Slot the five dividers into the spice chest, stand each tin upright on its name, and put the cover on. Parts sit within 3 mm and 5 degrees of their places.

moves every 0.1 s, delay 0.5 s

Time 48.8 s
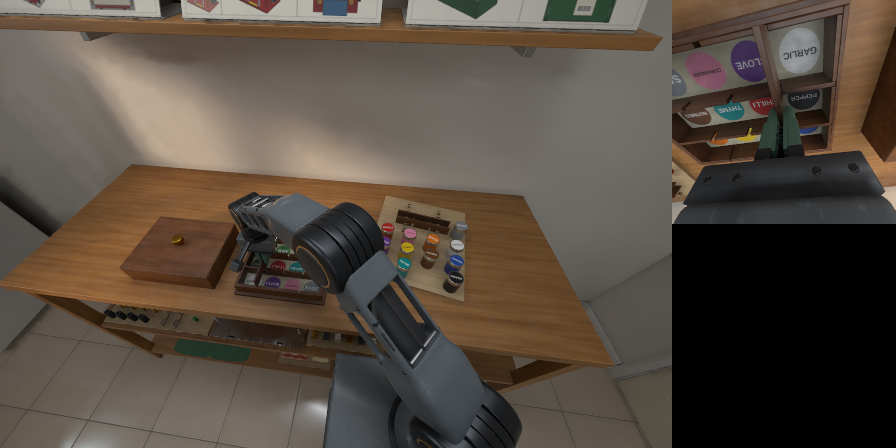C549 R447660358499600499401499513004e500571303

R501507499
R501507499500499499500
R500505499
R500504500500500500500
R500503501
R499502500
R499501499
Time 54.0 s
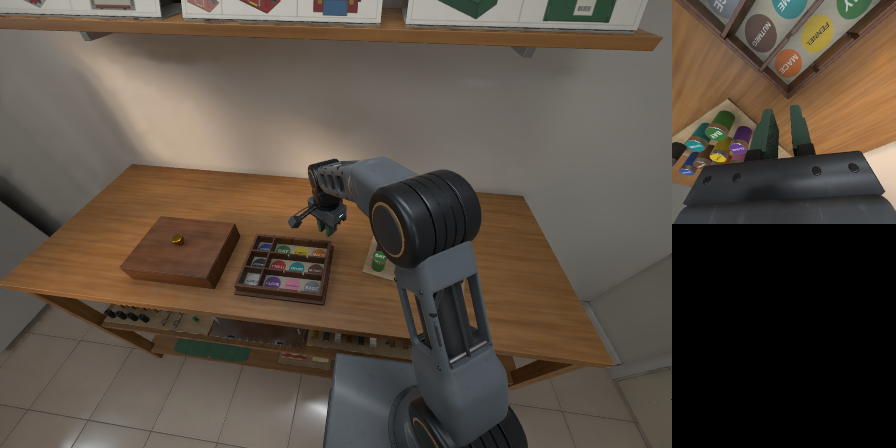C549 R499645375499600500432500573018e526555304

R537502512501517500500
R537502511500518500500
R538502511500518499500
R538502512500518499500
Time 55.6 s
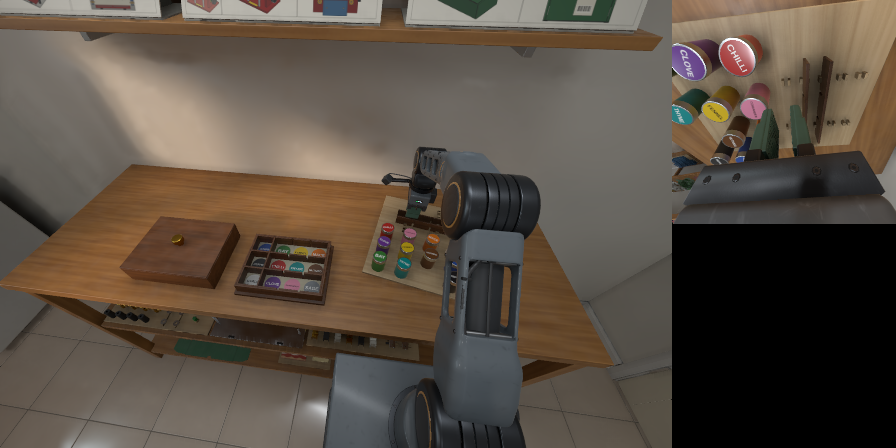C549 R567650396500600501530499595018e554567318

hold
R500500500
hold
hold
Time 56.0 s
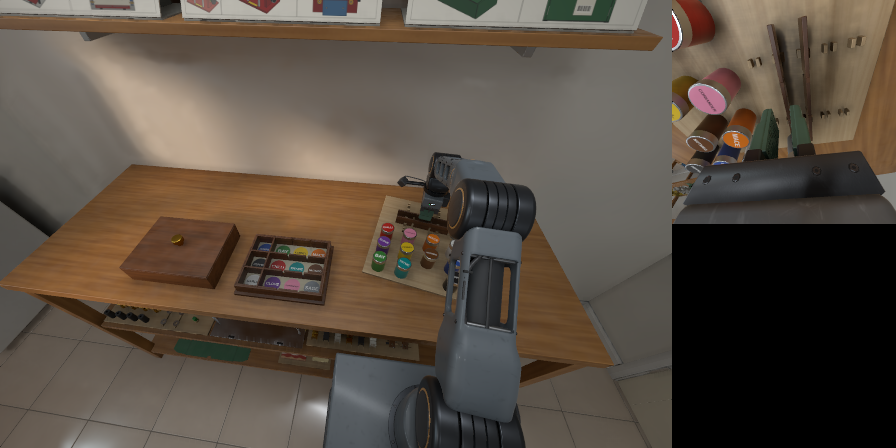C549 R574657398500600500533500595018e557572321

R500509501
R500519501
R500521501
R500518501501500500500
R500515500
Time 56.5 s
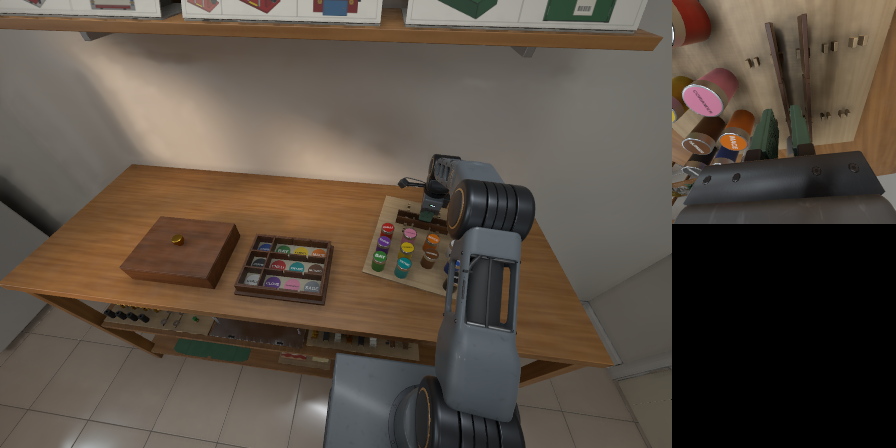C549 R574657398500600501532499595018e557572321

R500511500
hold
R500501500
R501500500500500500482
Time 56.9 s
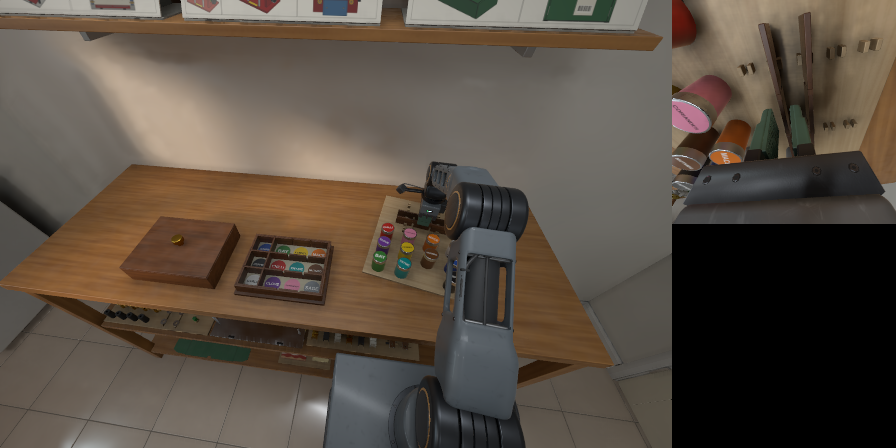C549 R574665398500600501532499595018e558576324

hold
R500500500
hold
hold
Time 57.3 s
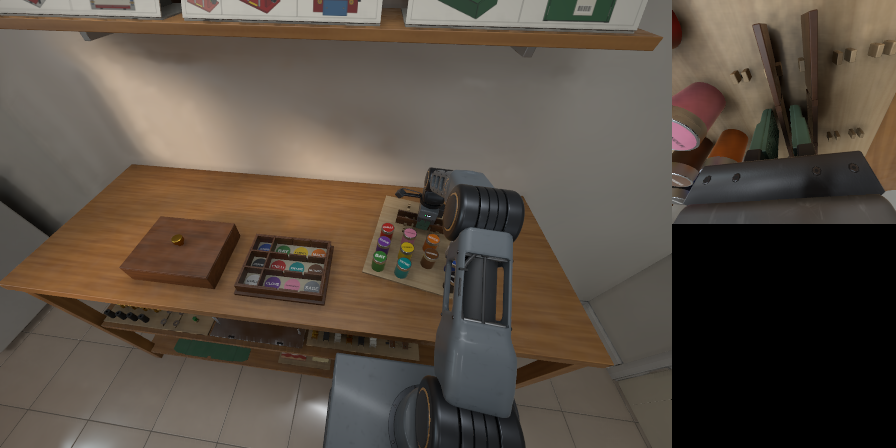C549 R574668398500600501532499595018e558577324

hold
hold
hold
hold
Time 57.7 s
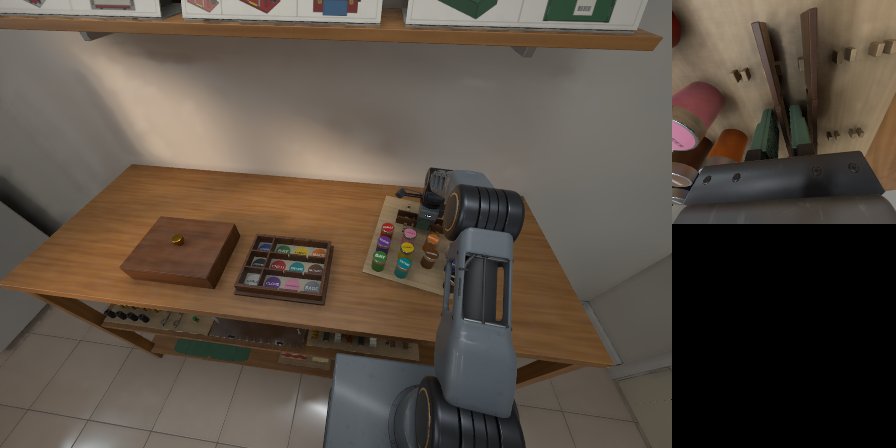C549 R574668398500600501532499595008e558577324

hold
R500493500
R500486500
R497479498
R492474497
R480470493500498500500
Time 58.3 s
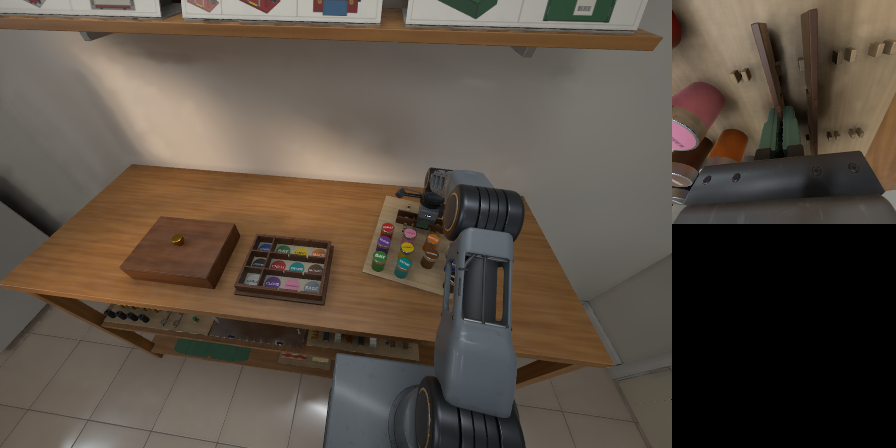C549 R574668398500600501532499595004e558577324

R468470488500495500500
R462477486500490500500
R463485486499485500500
R465490487499482500500
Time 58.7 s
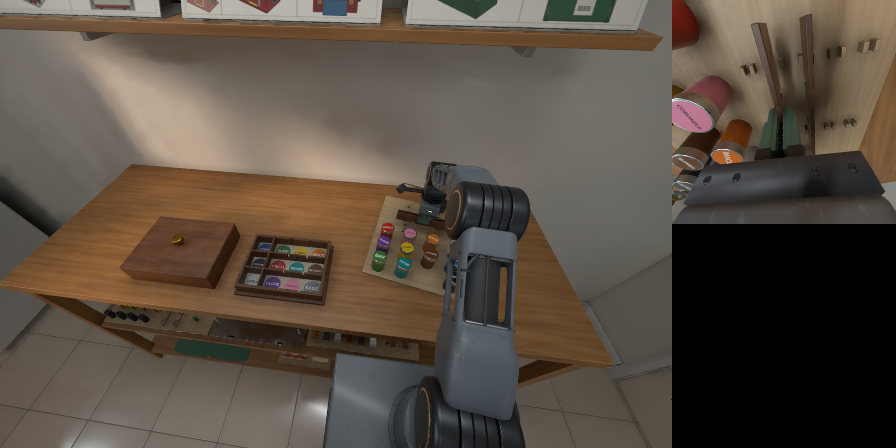C549 R573660398500600502532498595004e557572322

R466492487499482500500
R467494487500482500500
R467496488500482500500
R467497488500482501500
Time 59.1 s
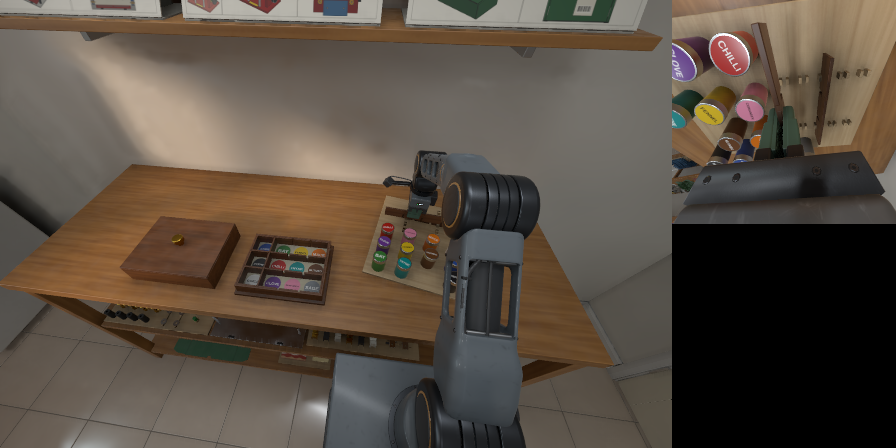C549 R558649392500600502518498598004e550562315

R467498488499482501500
R467499487499482500500
R466499487500482500500
R466499488500482500500
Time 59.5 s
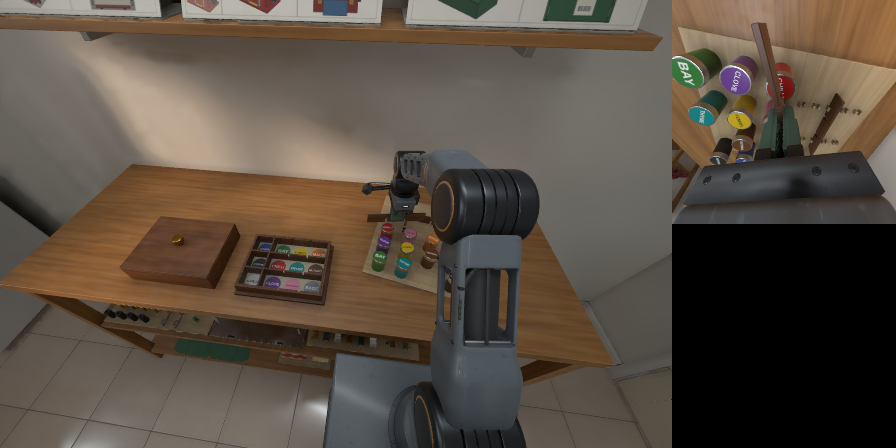C549 R542647387501600501490499600004e543557310

R467500488500482500500
R466501488500482500500
R466500487500482500500
R467500487500482500500
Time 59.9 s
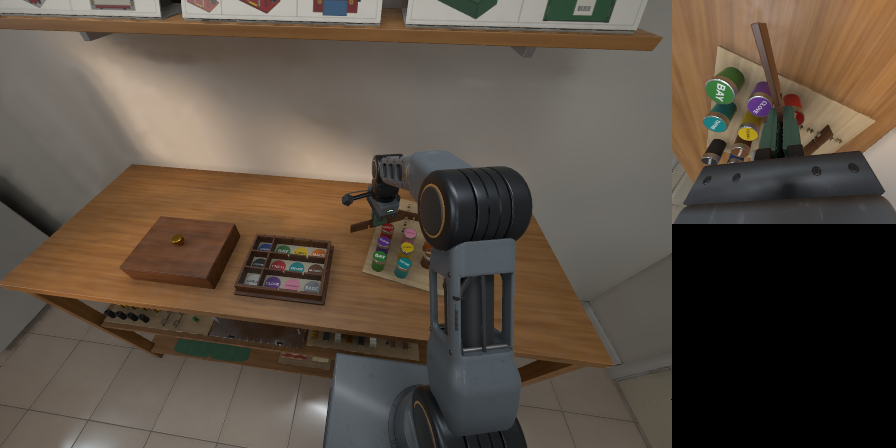C549 R526646380500600501460499592004e537555306

R467501488499482500500
R467501488499482500500
R467501488500482500500
R467500487500482501500
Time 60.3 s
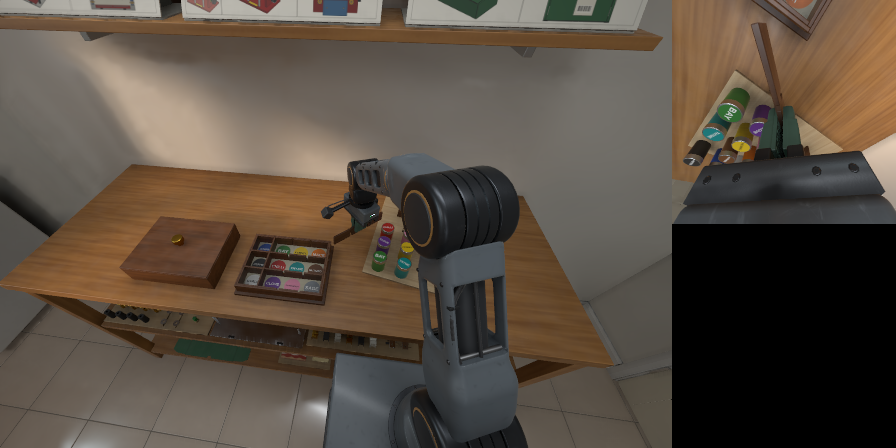C549 R512646376500600501439499579004e532553303

R467500487500482501500
R466500488500482500500
R466501488500482500500
R466502488499482500500
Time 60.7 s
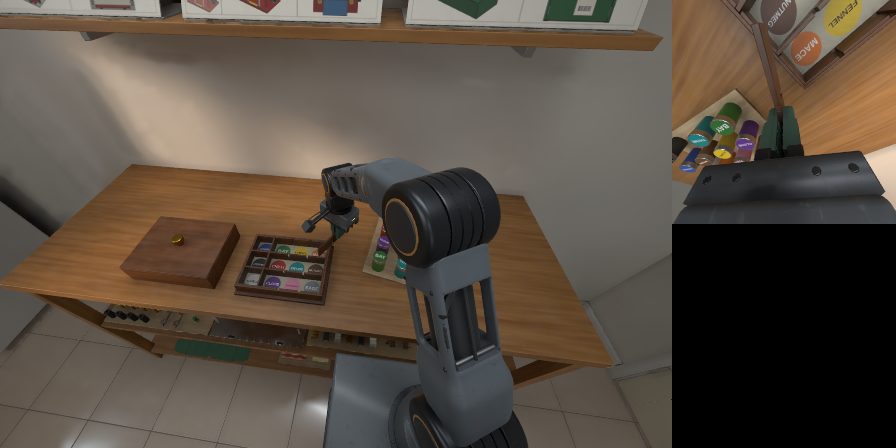C549 R497646370501600501419500559004e526554301

R465503487499483500500
R461508486500487501500
R461514485500491501500
R472518490500495500500
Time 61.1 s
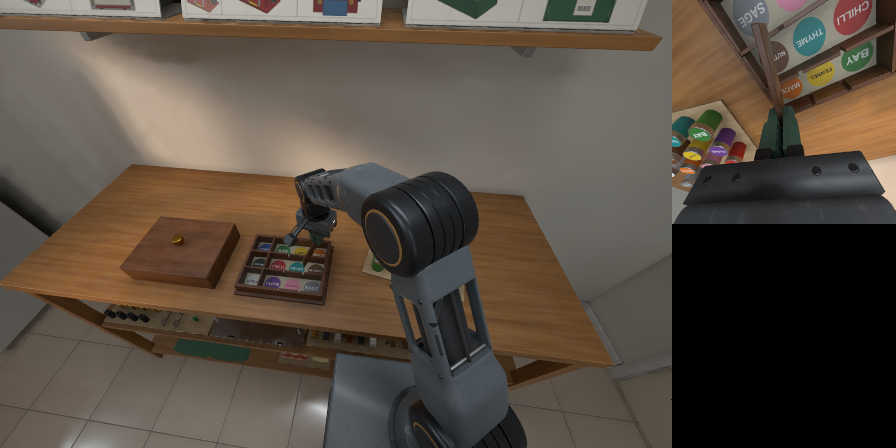C549 R482647364500600501406500534004e520554299

R485519495
R495513499
hold
R501500500
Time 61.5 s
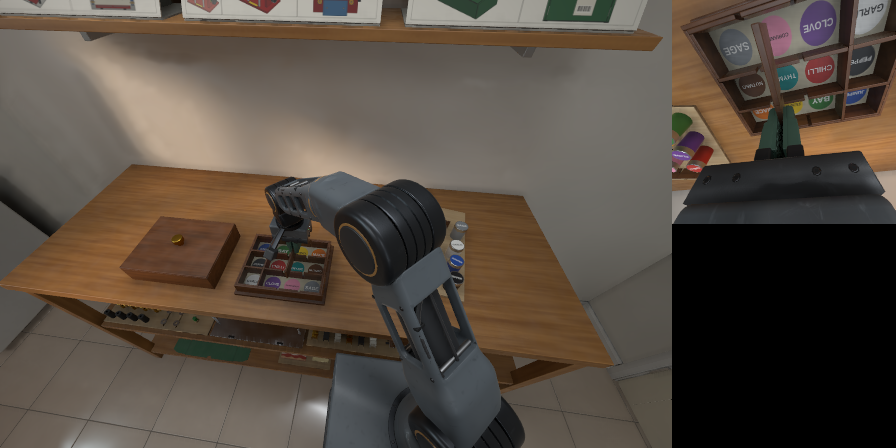C549 R466650358500600500401500514004e512558299

hold
hold
hold
hold
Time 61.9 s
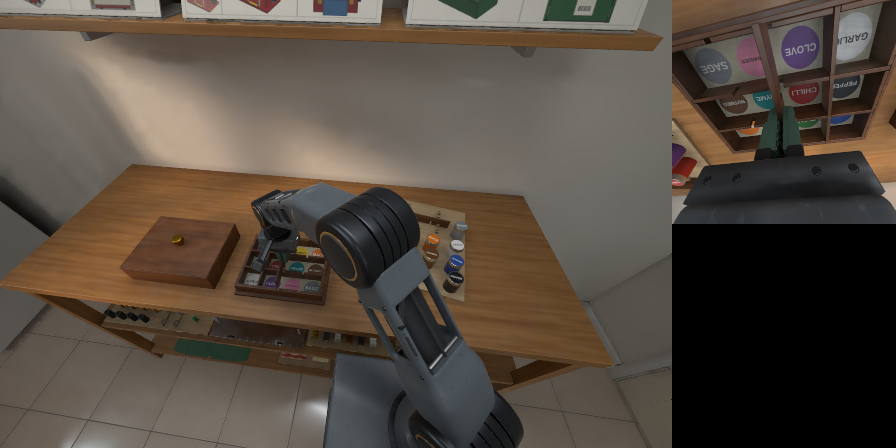C549 R462656357500600500401500513004e508561300

R499502500
R498505501
R498506500
R499505500
R501503500
R502502501
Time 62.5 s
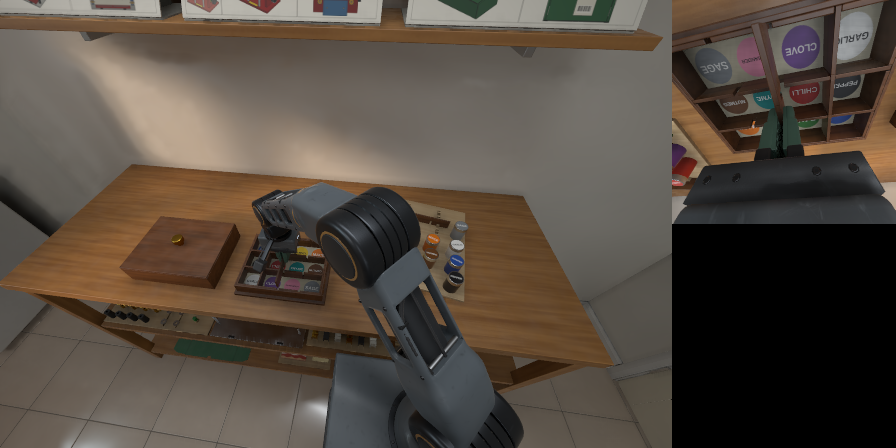C549 R461656357500600500401500513004e508561301

R501501501
R500501501
R499501500
R499501499
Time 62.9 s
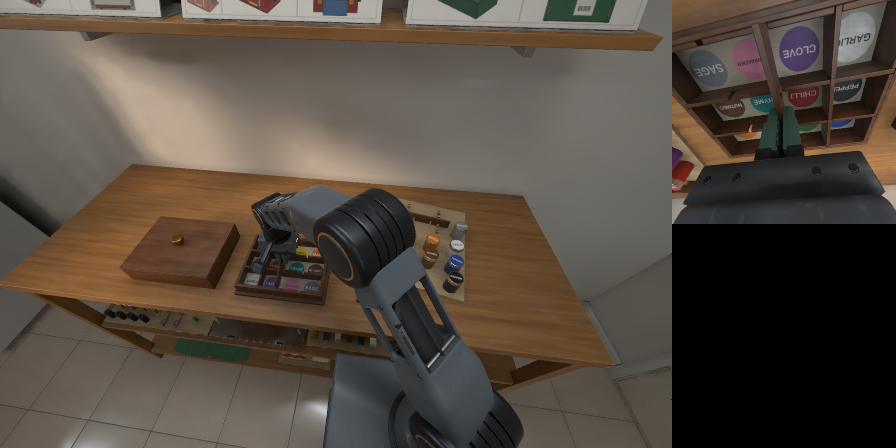C549 R461658357500600500401500513004e507562301

R500502499
hold
hold
R501500500
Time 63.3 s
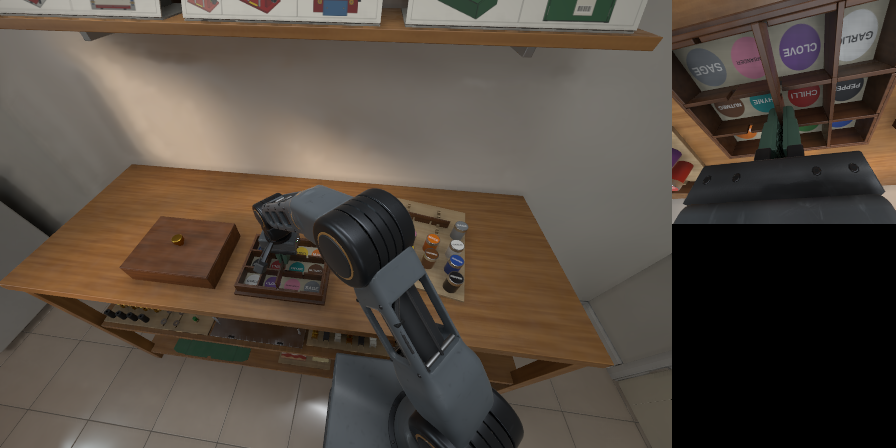C549 R461659357500600500401500513004e507563301

hold
R500501500
hold
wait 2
R501503500
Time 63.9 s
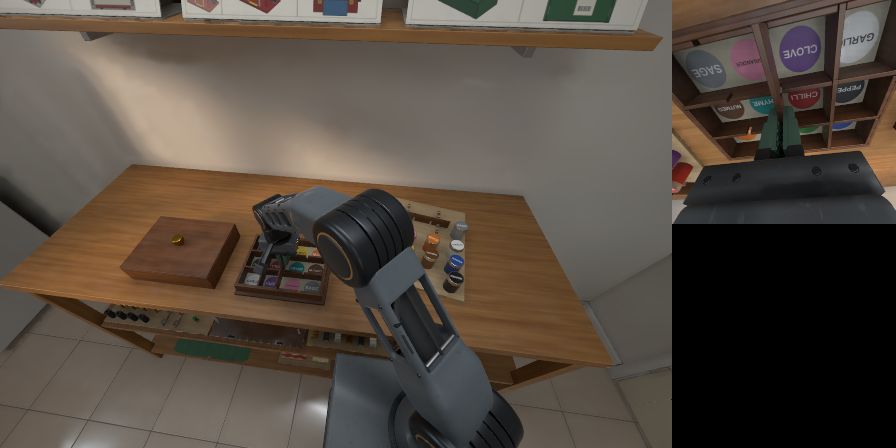C549 R461659357500600500401500512004e507563301

R501506500
R501507499
R500505499
R500503501
R500503501
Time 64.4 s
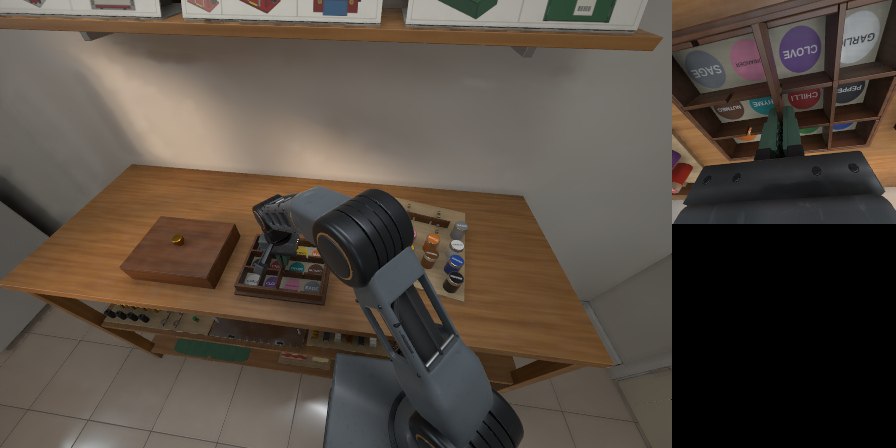C549 R461661357500600500401500512004e507563302

hold
R500501499
R499502500
hold
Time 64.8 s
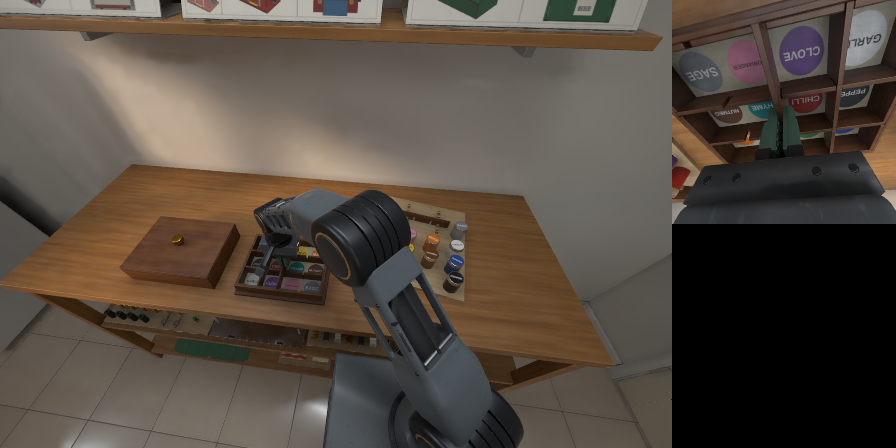C549 R461662357500600500401500512004e506564302

hold
R499503499
hold
R500504500
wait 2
R499502500
R499500500
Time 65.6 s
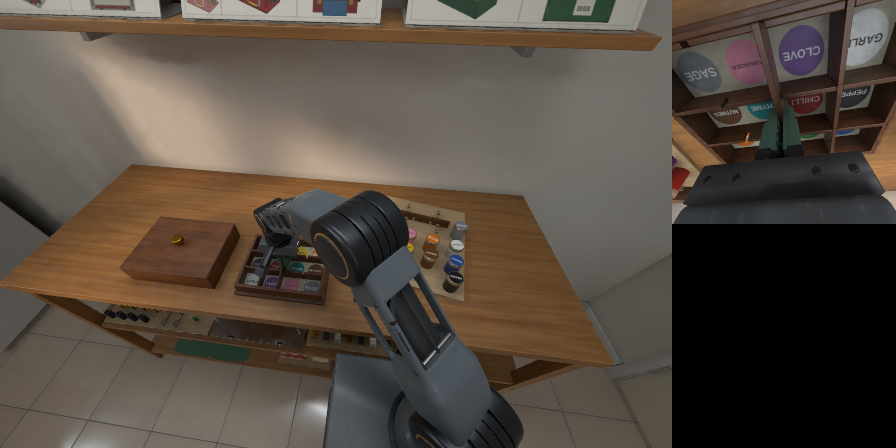C549 R461663357500600500401500513004e506564303

hold
R499500501500500501500
R499501500
R499501499
R499501500
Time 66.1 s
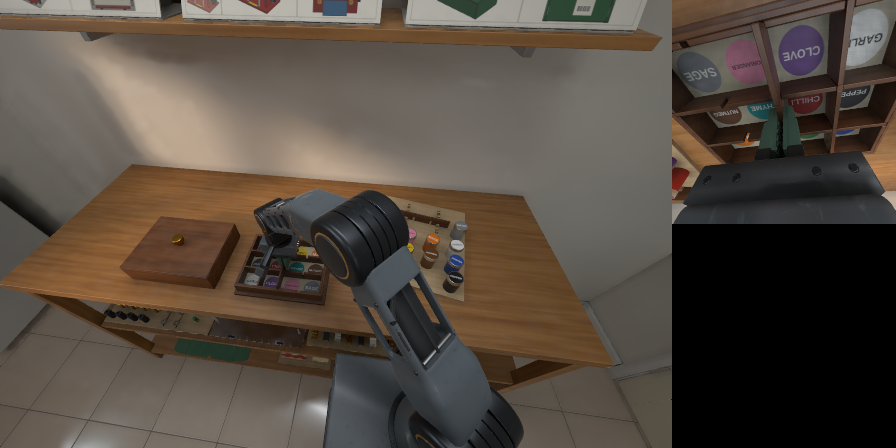C549 R461663357500600500401500513004e506564303

hold
R499501500
R500501499
R500501500
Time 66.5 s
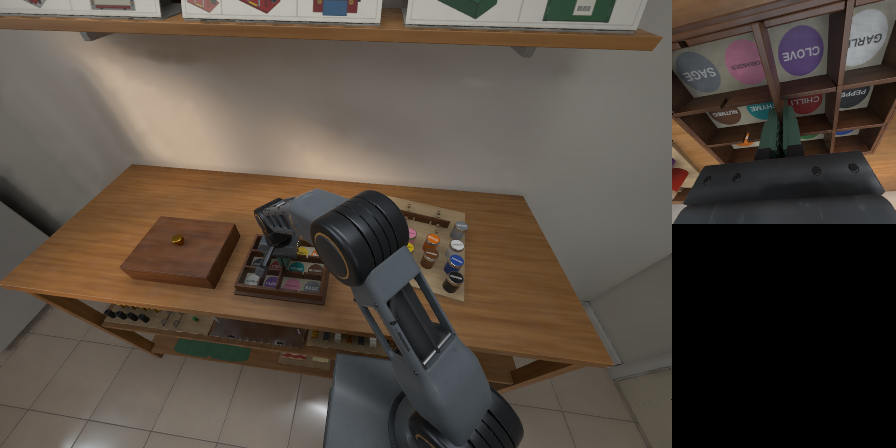C549 R461663357500600500401500512004e506564303

R501501501
hold
R500501500
hold
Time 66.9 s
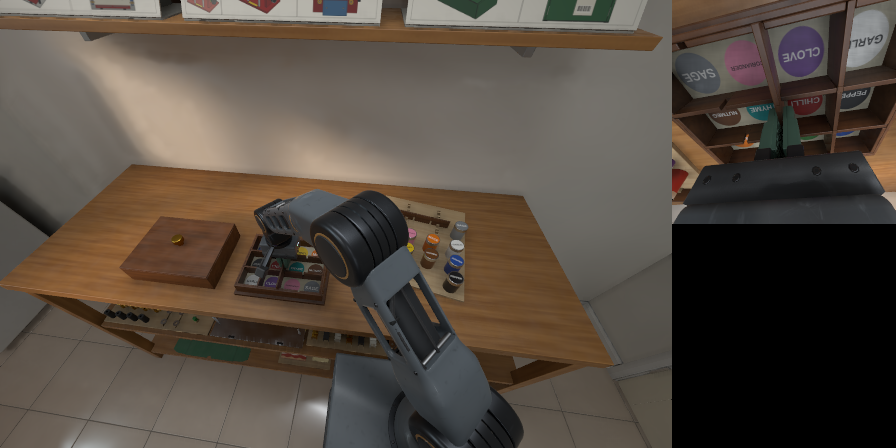C549 R461663357500600500401500512004e506564303

hold
R500500500
hold
hold
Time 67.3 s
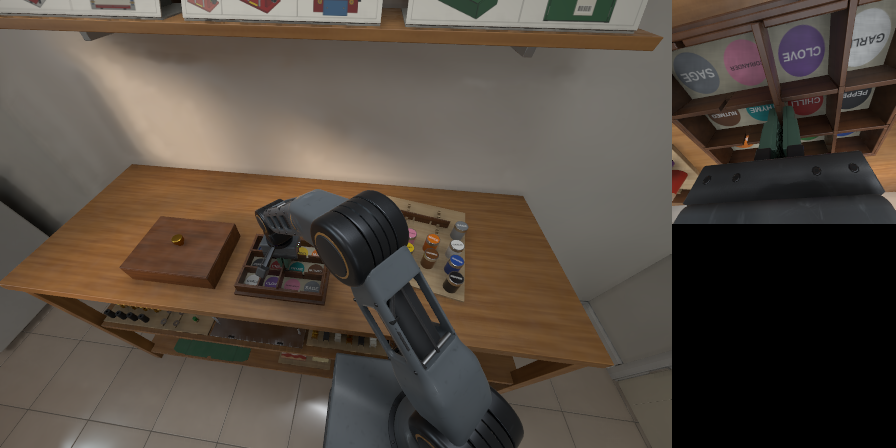C549 R461664357499600500401499512004e506565303

R500502500
R501504499501500499500
R501505499
R500504500
R500505500
R500505500
hold
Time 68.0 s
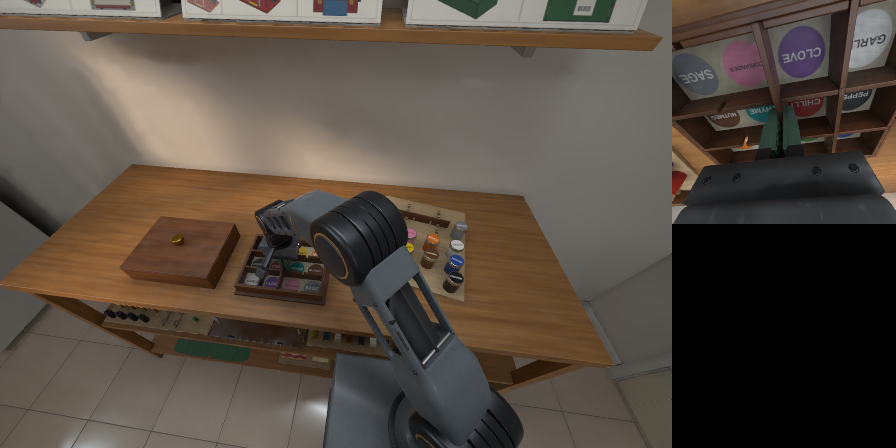C549 R461665357500600500401500512004e506565303

hold
hold
R500501500500500500510
hold
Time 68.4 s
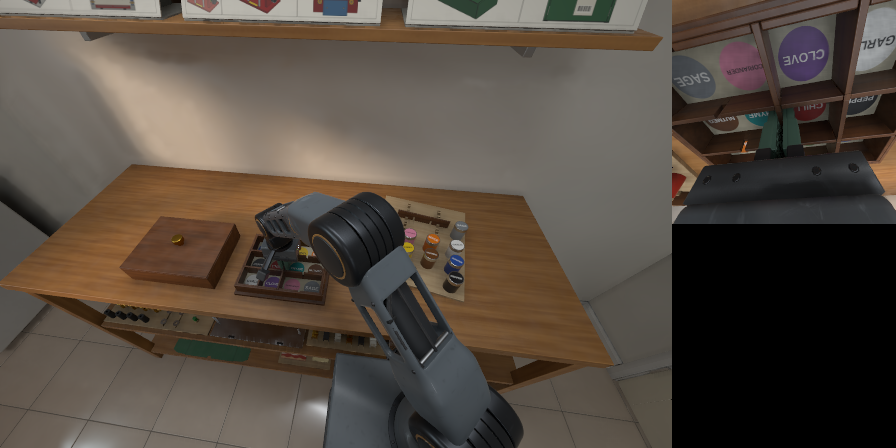C549 R461667357500600500401500512004e505566304

hold
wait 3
R500493500
R501481500
R507470502500500500504
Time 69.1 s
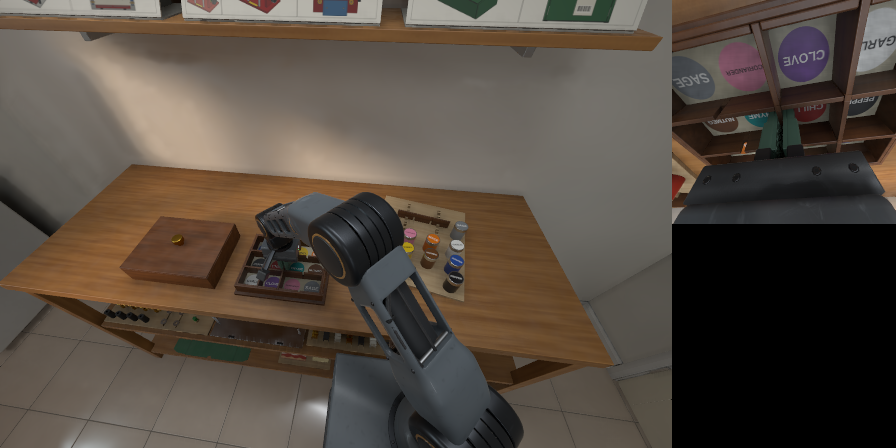C549 R461667357500600500401500512009e505566304

R517462507
R528463512500504500500
R538473516500510500500
R541483517500514500500
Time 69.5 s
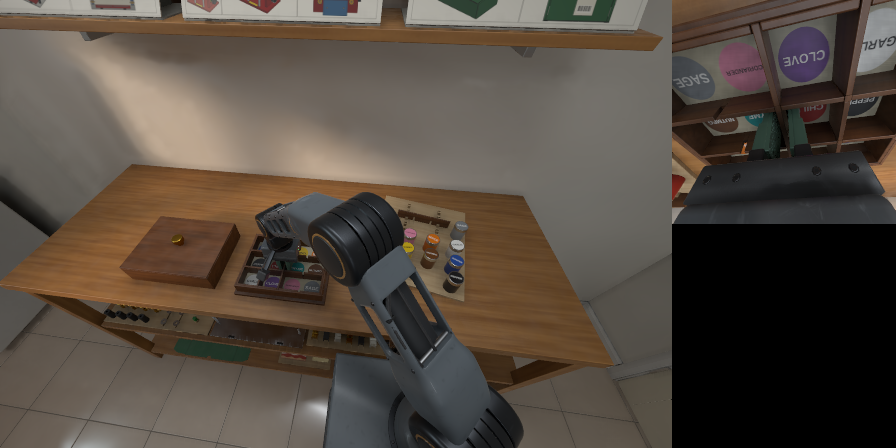C549 R461665357500600500401500512014e506564302

R538489516500517500500
R536493515500518500500
R536496514500519499500
R536497515500519499500
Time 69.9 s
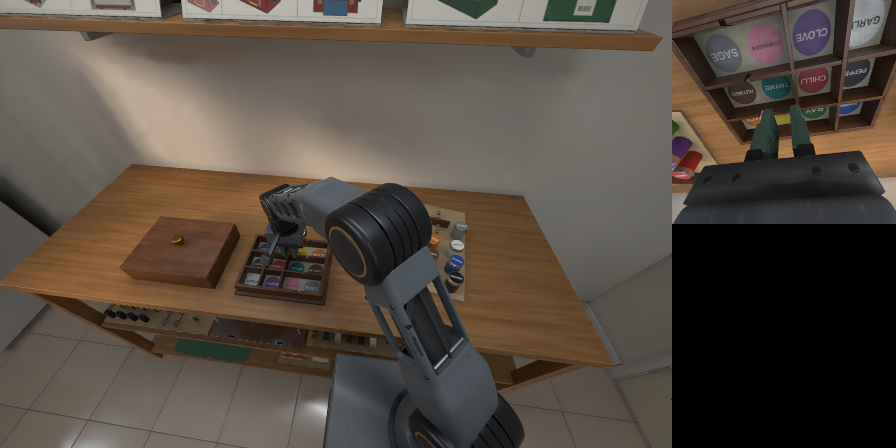C549 R470650361500600500401500517018e515557300

R535498515500518500500
R535499515500518500500
R535500515501519500500
R535501515501519500500
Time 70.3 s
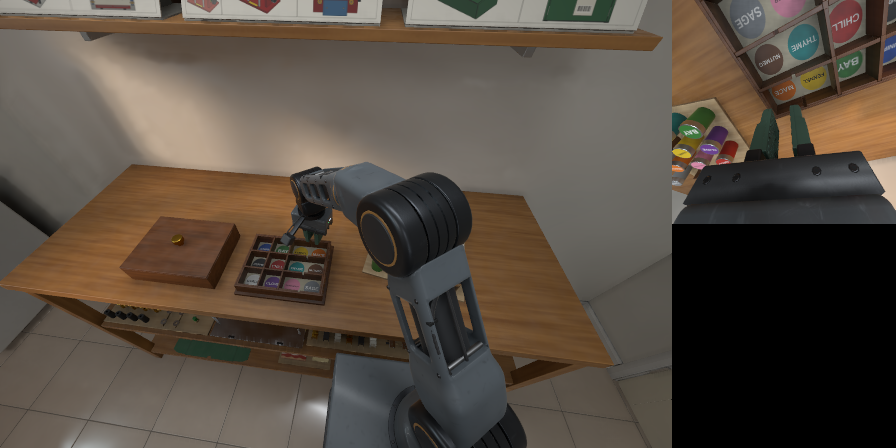C549 R487645368500600500409500542018e523554301

R536501515500518500500
R536502515500519500500
R536502515500519499500
R535502515500518499500
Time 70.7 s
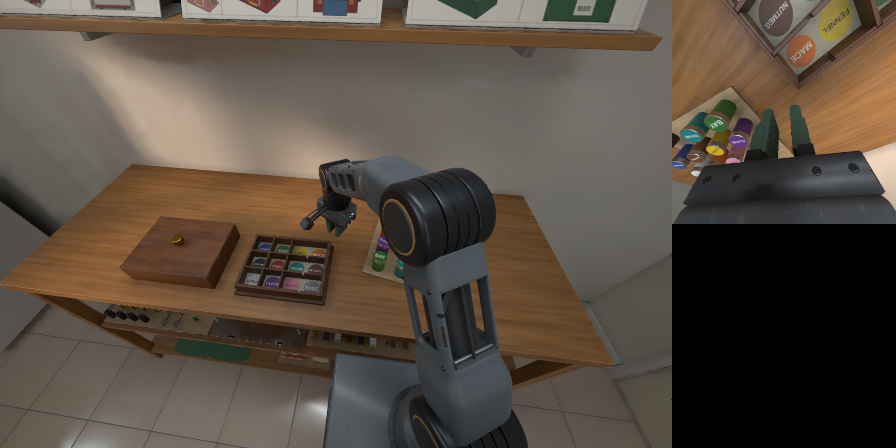C549 R503644374500600500425500566018e529554303

R535502515500518500500
R536502515500519500500
R536502515500519500500
R535502515500518500500
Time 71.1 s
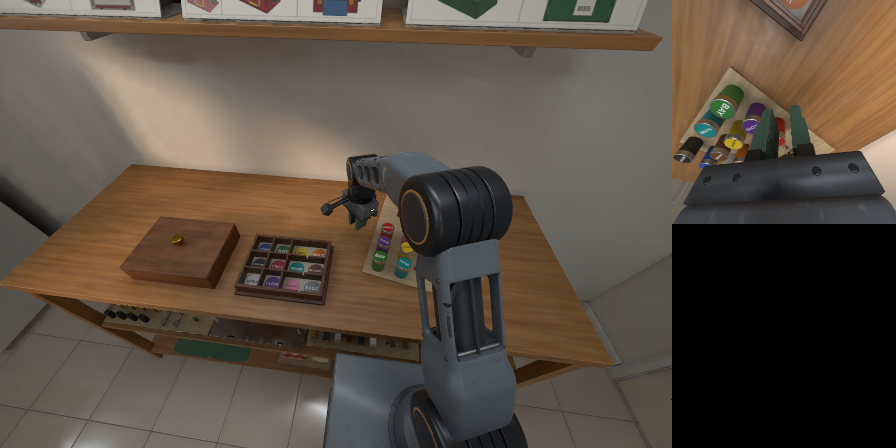C549 R519645381500600501447499585018e535556307

R535502515501518500500
R535502515501519500500
R536502515500519500500
R536502515500518500500
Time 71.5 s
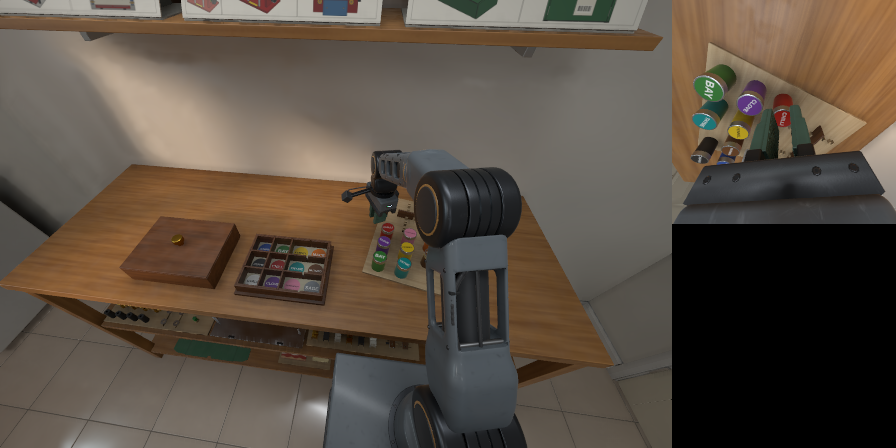C549 R537646389500600500477500597018e541559312

R536503515500518500500
R538506516500516499500
R542512518500513499500
R537517516500508500500
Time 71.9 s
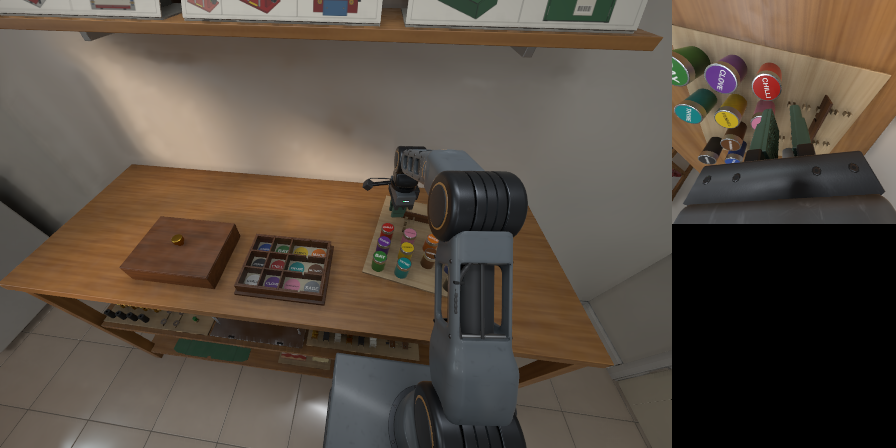C549 R551647395500600501502499600018e548564316

R523521510501503500500
R510517505
hold
R500501500500500500500
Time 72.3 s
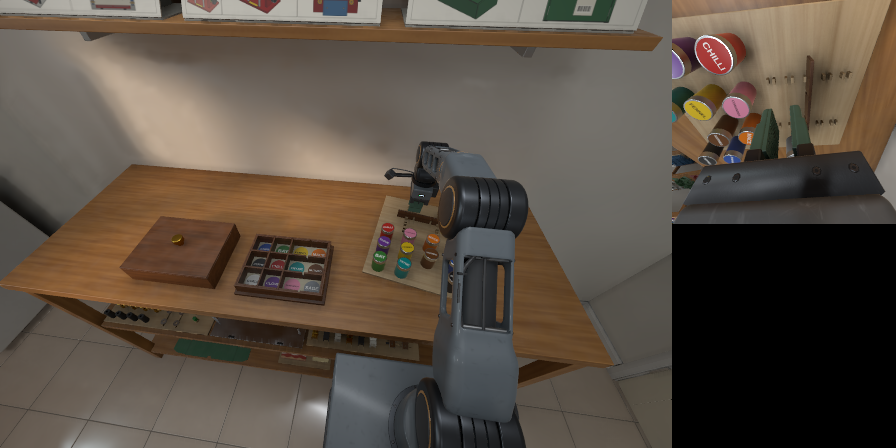C549 R568649402500600500527500596018e556574323

hold
hold
R500500500
hold
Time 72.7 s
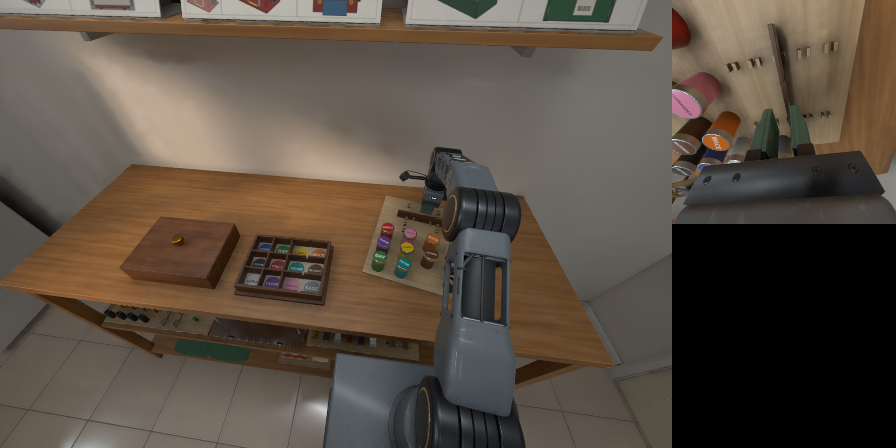C549 R577657405500600501532499595018e559580326

hold
R500509501
R501519502
R501522502
R501519500
R500514500
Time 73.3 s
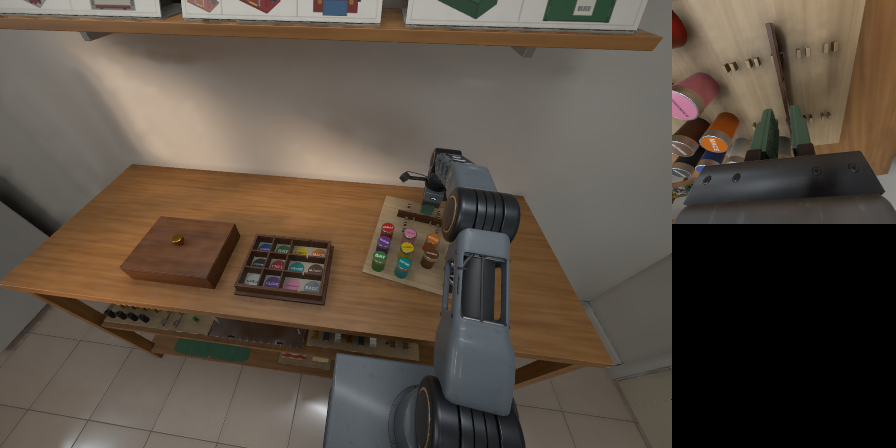C549 R577657405500600501532499595018e559580326

R500510500
R500505500
hold
R500500500
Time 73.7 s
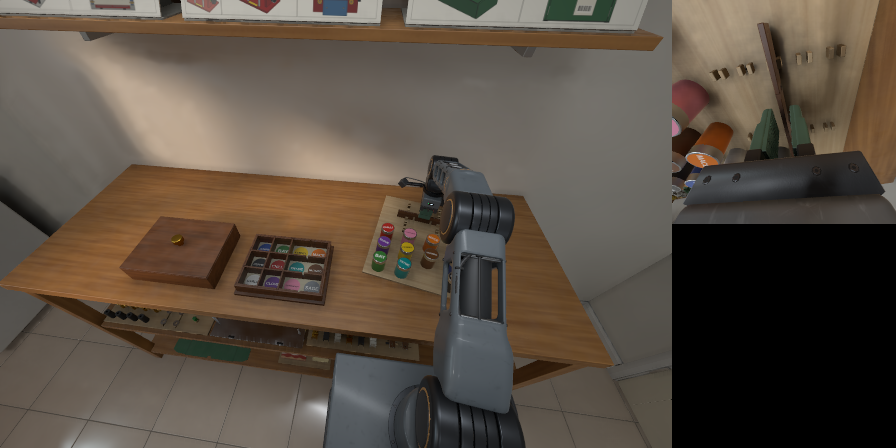C549 R577665406500600501532499595018e559584328

R500500500500500500482
hold
hold
hold
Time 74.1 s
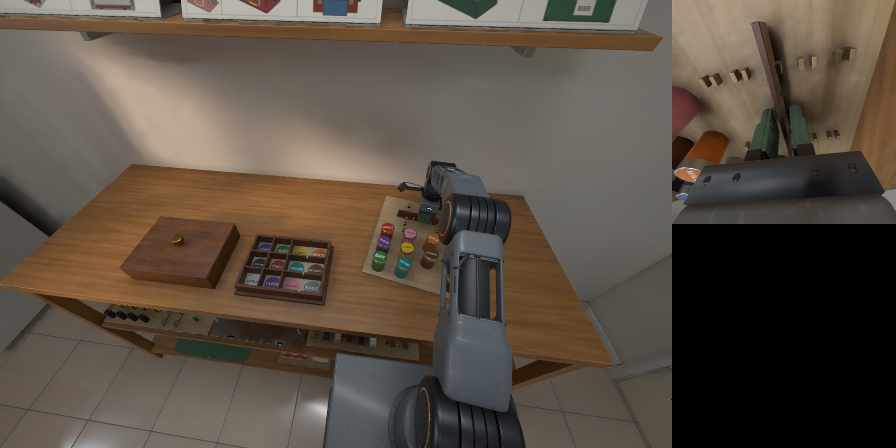C549 R577668406500600501532499595018e560586328

hold
hold
hold
hold
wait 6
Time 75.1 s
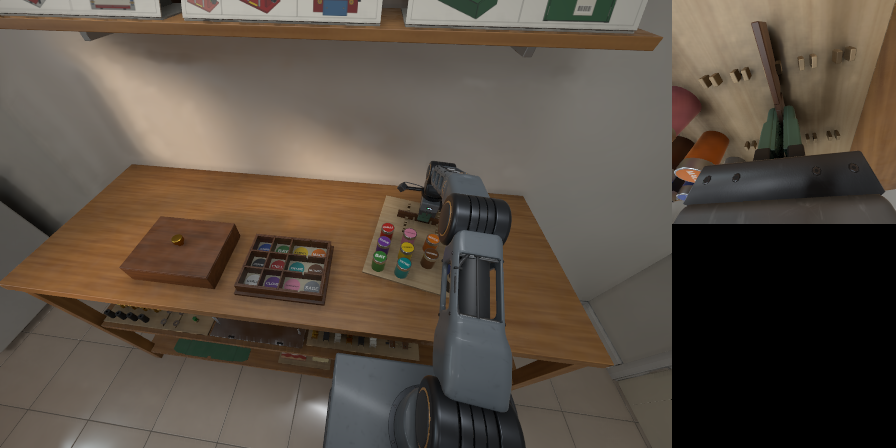C549 R577668406500600501532499595004e559586328

R500494500
R499486500
R495479498
R490475494500499500500
R478474488500495500500
R468476483500490500500
R466482483499486500500
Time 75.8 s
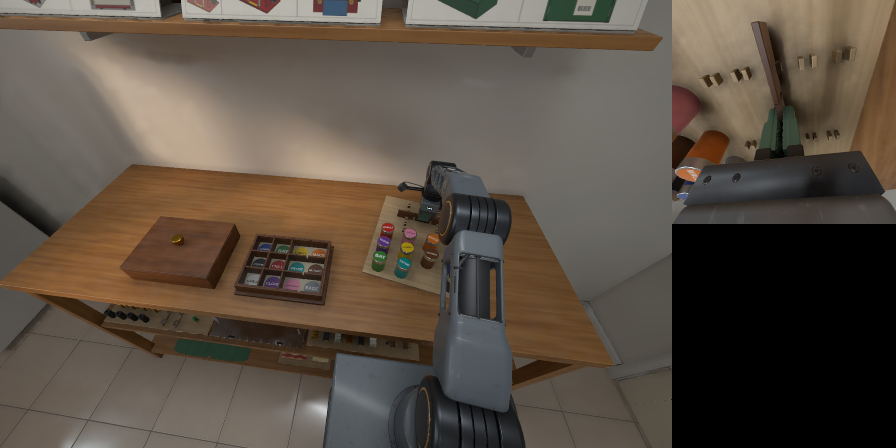C549 R577666406500600501532499595004e559584328

R469489484499483500500
R471493485500482500500
R471493485500482500500
R471494485499482500500
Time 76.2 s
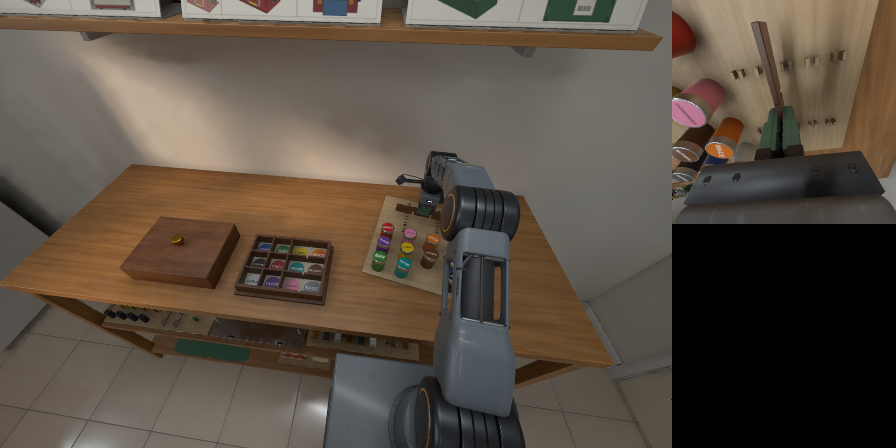C549 R570656402500600501527499596004e554573322

R471496485499482500500
R471496485500482500500
R470496485500482500500
R470497485500483500500
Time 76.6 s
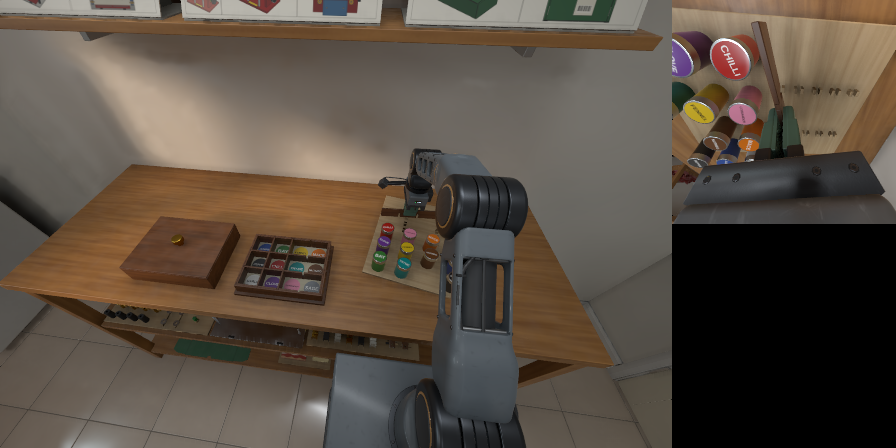C549 R556651395500600501502499600004e548564316

R471497486500483500500
R471497485499482500500
R471497485499482500500
R470497485500482501500
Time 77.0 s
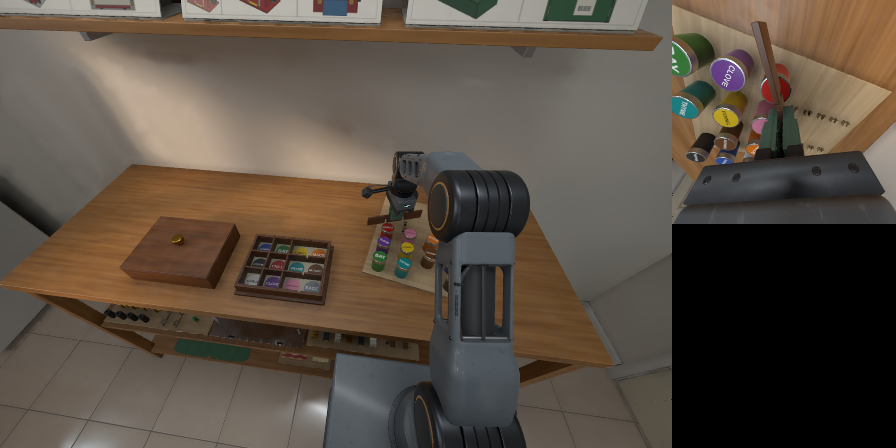C549 R543649389500600501474499597004e543559311

R470497485500482501500
R471497485500482500500
R471497485499483500500
R471497485499483500500
